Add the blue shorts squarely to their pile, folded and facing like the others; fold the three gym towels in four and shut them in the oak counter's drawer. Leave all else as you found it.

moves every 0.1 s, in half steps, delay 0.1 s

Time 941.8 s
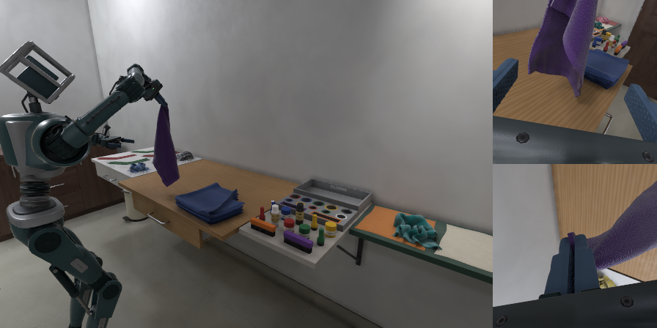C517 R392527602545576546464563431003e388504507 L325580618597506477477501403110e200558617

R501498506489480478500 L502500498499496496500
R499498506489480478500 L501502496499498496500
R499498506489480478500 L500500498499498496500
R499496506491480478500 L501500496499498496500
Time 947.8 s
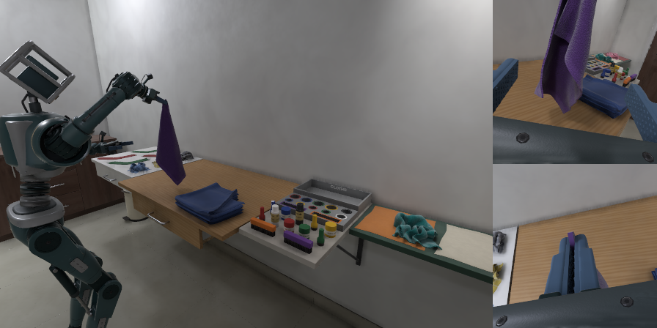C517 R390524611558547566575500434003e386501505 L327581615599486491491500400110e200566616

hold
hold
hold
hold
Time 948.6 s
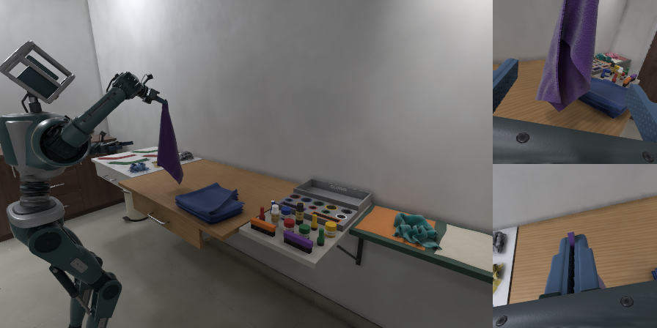C517 R390524611558547566575500434003e386501505 L327581615599486491491500400110e200566616

hold
hold
hold
hold
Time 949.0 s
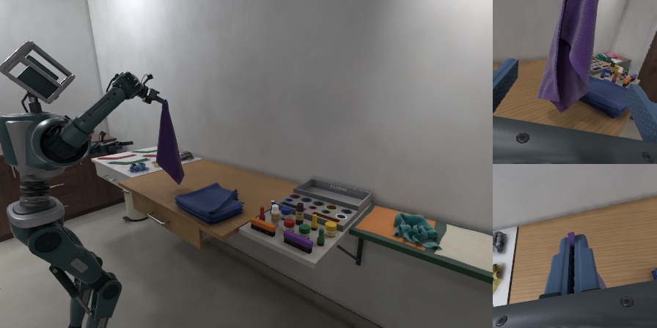C517 R390524611558547566575500434003e386501505 L327581615599486491491500400110e200566616

hold
hold
hold
hold
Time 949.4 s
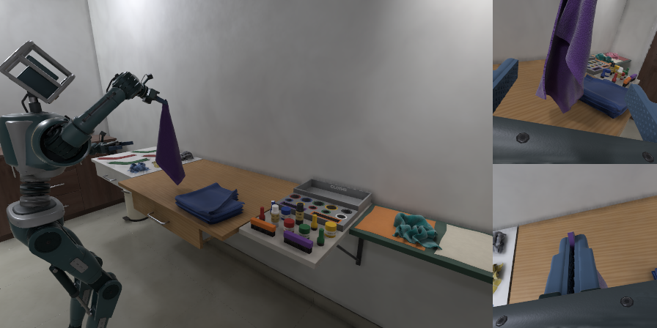C517 R390524611558547566575500434003e386501505 L327581615599486491491500400110e200566616

hold
hold
hold
hold
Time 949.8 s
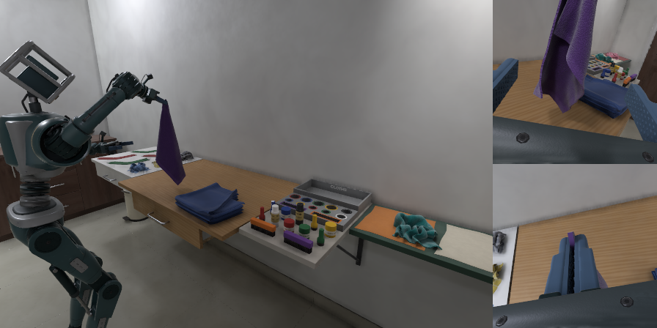C517 R390524611558547566575500434003e386501505 L327581615599486491491500400110e200566616

hold
hold
hold
hold
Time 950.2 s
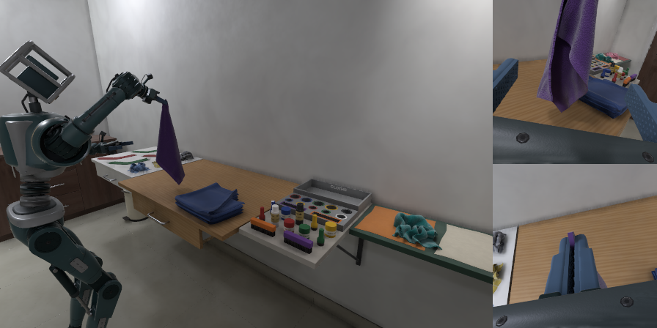C517 R390524611558547566575500434003e386501505 L327581615599486491491500400110e200566616

hold
hold
hold
hold
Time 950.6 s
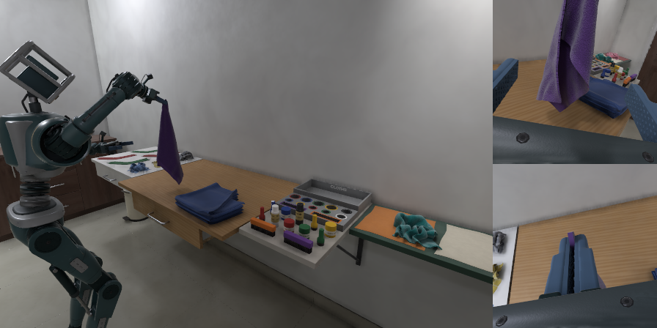C517 R390524611558547566575500434003e386501505 L327581615599486491491500400110e200566616

hold
hold
hold
hold
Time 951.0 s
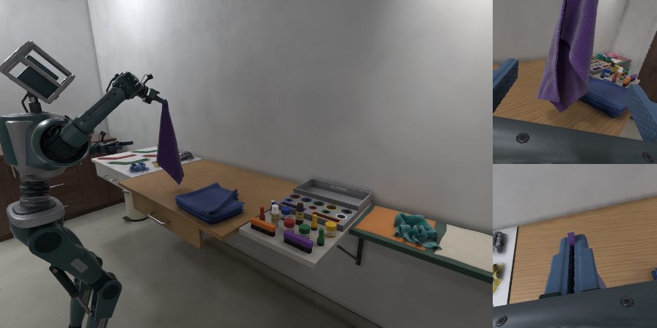C517 R390524611558547566575500434003e386501505 L327581615599486491491500400110e200566616

hold
hold
hold
L504504499501498506497
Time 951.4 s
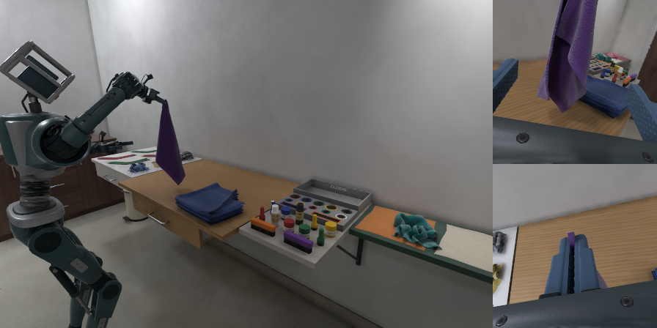C517 R390524611558547566575500434003e386501505 L327581615599486491491500400110e200566616

L507508497500494514494e495510493
L509508495499494518500e492526487
L509510493499494520497e493542481
L509510495501492520500
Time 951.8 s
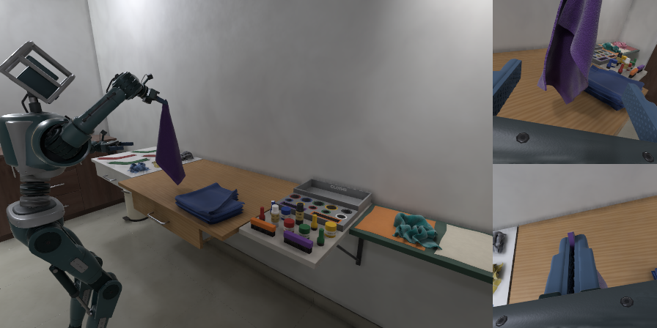C517 R390524611558547566575500434003e386501505 L328582614600496495495499400101e199569615

L508510497501492518496
L510510497501494518500e508546487
L510512497499492518497e515536494
L510512497499492518500e516528498
